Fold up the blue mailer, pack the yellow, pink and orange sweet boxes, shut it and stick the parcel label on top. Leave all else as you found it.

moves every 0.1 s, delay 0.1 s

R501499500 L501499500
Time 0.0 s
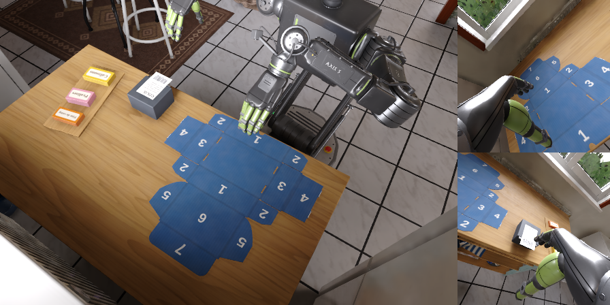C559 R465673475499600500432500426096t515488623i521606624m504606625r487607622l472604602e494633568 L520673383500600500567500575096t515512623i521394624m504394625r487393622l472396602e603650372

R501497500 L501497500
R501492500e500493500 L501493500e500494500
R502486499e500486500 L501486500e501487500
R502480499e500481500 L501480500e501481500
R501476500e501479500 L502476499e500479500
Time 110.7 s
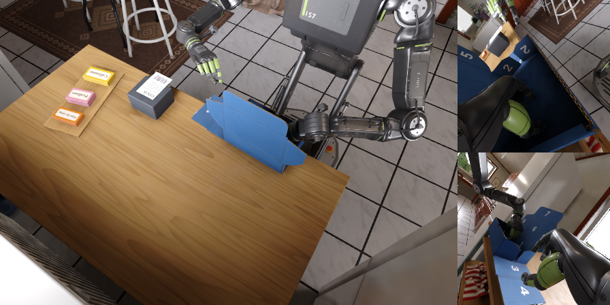C559 R490707448534573441536432436030t515516625i515578626m507543574r490540566l478539559e504690550 L540726391496600492583499444031t515485624i515423625m506456574r490460566l478461559e633690388

L502510500
R500500498 Li500499501
R500500498
Lt501498500i500498501
Lt501497500
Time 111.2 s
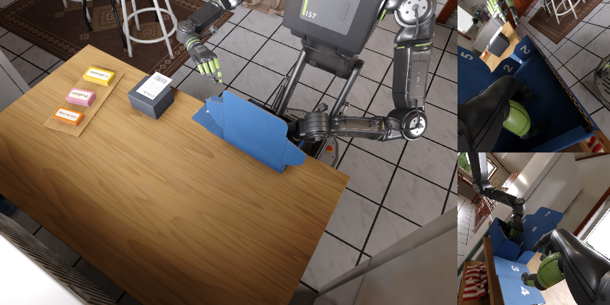C559 R490707448534573441536432436030t515516625i515578626m507543574r490540566l478539559e504690550 L540726391495600492583500443031t515486624i515424625m506456574r490460566l478461559e633690388

R500503505498499499500 L502512499
R500511514494497497500 L502513499t501496500i500497500
R495523517492496495500 L502514499
R486536512491497494500 L502515499i500496500
R484540501493499495500 Li500496501
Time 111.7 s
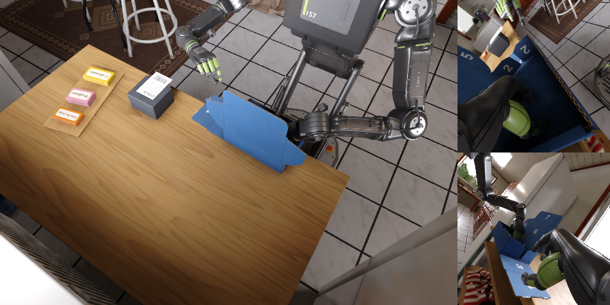C559 R489714454540565436535424445030t515516625i515578626m507543574r490540566l478539559e508693549 L540726391495600492583500444031t515486624i515423625m506456574r490460566l478461559e633690388

R489534491495500496500 Lt501495500
R498522484497500498500e496509481
R506510478 Li499495501
R509493480502499501500 Lt500494501
R507474487503498502500 Li499494501
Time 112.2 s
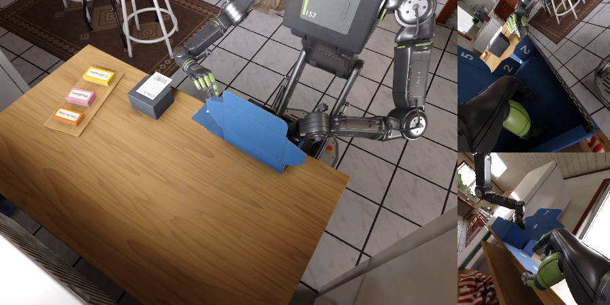C559 R488725447544559432532419450030t515515625i515578626m507543574r490540566l478539559e508700538 L540726391495600492582500443031t515486624i515424625m506456574r490460566l478461559e633690388

R506462491504497502500 Lt501493500
R508459489504497502500 Lt501494500
R510461485504498502500
R513463481504498503500e482489502
R516466477504497503500t500502500 Li499494500
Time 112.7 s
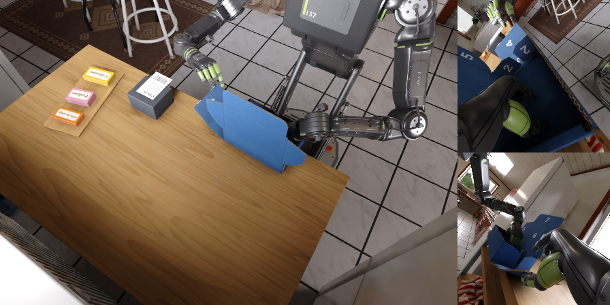C559 R492707442544565438537424447031t515514625i515578626m507543574r490540566l478539559e503696541 L540726391495600492582500443030t515485625i515423626m506456574r490460566l478461559e633690388

R519470474504497503500
R521474471504497503500t500503500 Lt501493499i499493500
R524478470504496503500
R525484469504496503500t499503499
R527490468504496503500t499503499
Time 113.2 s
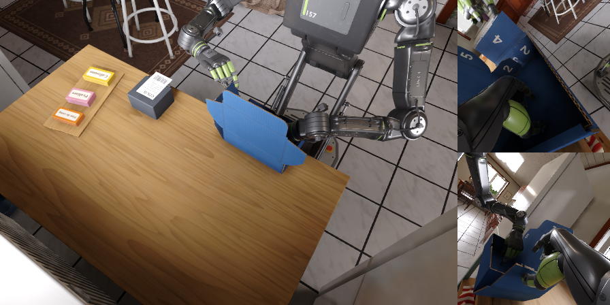C559 R504692428543572446546431444030t515515625i515578626m507543574r490540566l478539559e491692535 L541726391495600492582499443030t515485624i515423625m506456574r490460566l478461559e633690388

R526494470504497503500
R523496473503497503500
R516498481502498502500
R507500490501499500500t500501500 Li500494501
hold
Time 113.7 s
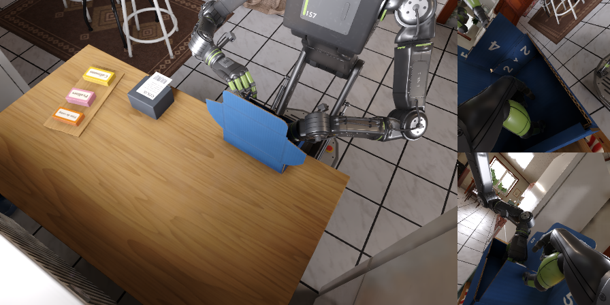C559 R515690415542578453552437442029t515516624i515578626m507543574r490540566l478539559e484692520 L541726391495600492582500443030t515484624i515422625m506456574r490460566l478461559e633690388

hold
Rt500501501 Lt501493500
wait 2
R498501498
R497502497t501500500 Li499494500
hold
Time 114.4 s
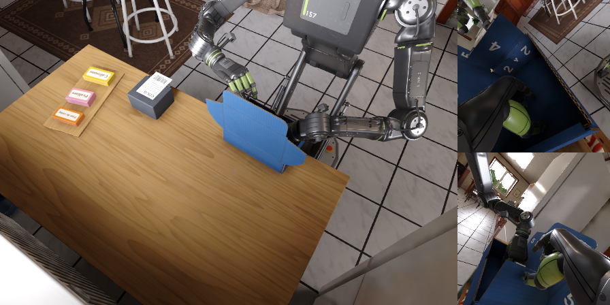C559 R515690415543577453552437443029t515517625i515578626m507543574r490540566l478539559e484692519 L541726391495600492582500443030t515484624i515422626m506456574r490460566l478461559e633690388

hold
Li499494500
hold
R492498502500499500500
R479493507500496500500t500499499
R466492515499494499500
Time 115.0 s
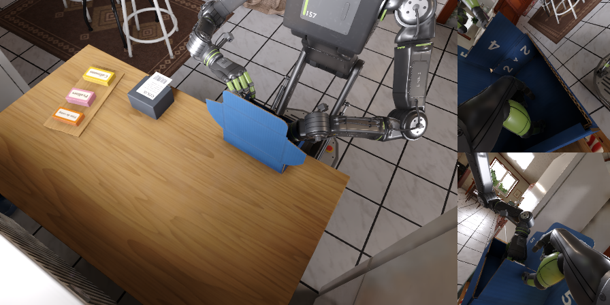C559 R513690416543577453553437443029t516516625i515578626m507543574r490540566l478539559e484692519 L541726391495600492582499443030t515484624i515422625m506456574r490460566l478461559e633690388

R458497521498494497500
R456504526497495496500
R456508528497496496500
R460511525497496496500 Li499495501
R468512521498497497500t500500501e498495506
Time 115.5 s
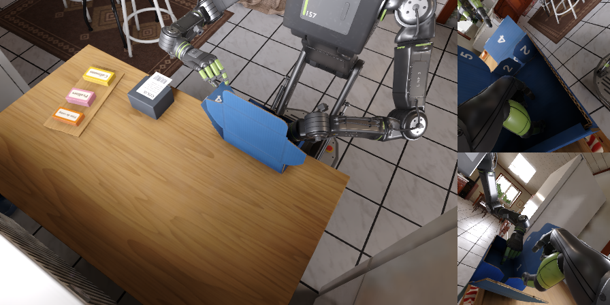C559 R491690429552572454554431452030t515516624i515578626m507543574r490540566l478539559e482688524 L541726391495600492582499443030t515484624i515422625m506456574r490460566l478461559e633690388

R479509514
R490505505 Li499494501
R497502499500500500500
hold
hold
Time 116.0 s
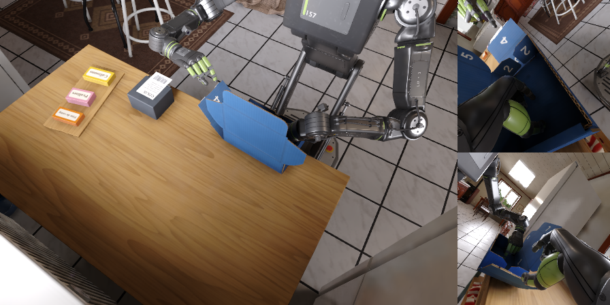C559 R484693434554570454553429454030t515515625i515578626m507543574r490540566l478539559e482687526 L541726391495600492582500443030t515485624i515423626m506456574r490460566l478461559e633690388

R490511506501499500500t500506500i500495500
R482524513502499501500
R481535514502499502500i500494500 L501515500
R487540509502499502500t500504499i500495499 Li499493500
R506532495501499500500t500514497i501486497m500500498r500500498l501501499
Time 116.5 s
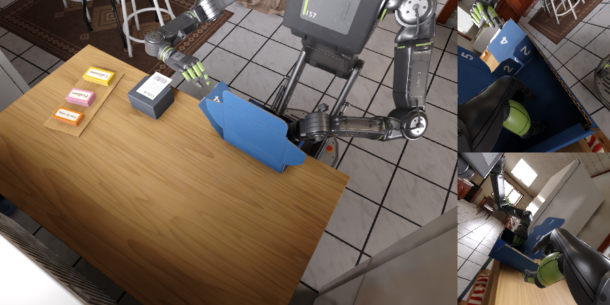C559 R478704440553572456555431453021t516521625i515572626m507543574r490540566l478539559e482687526 L541726391495600492582500443030t515484624i515423626m506456574r490460566l478461559e633690388

R524519481500499499500t500505499i500495499m499500500r500500499l501500500 Lt502493499
R534507474t500510498i501490498m500500498r500500498l500500498e510512493
R536500472499500499500t499494502i499507502m500500501r500500501l500500501e509510494
R535495473498500498500
R533494474498500497500 Lt502493500
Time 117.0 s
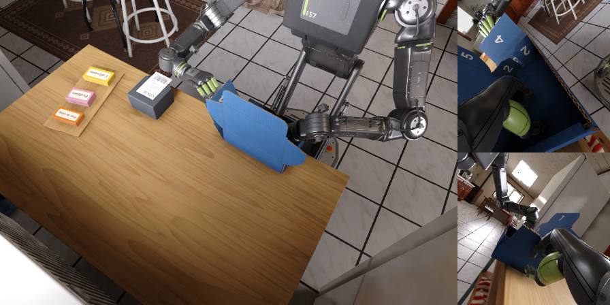C559 R492711430555571456554429455011t515528624i516565625m506543573r490540565l479539559e487694522 L541726391495600492582500443030t515484624i515422625m506456574r490460566l478461559e633690388

R529495477t500497500i499504500
R526497479501500501500i500503500
R522499481503499504500
R518501484505499506500i500504501
R513503488508499509500i499509502
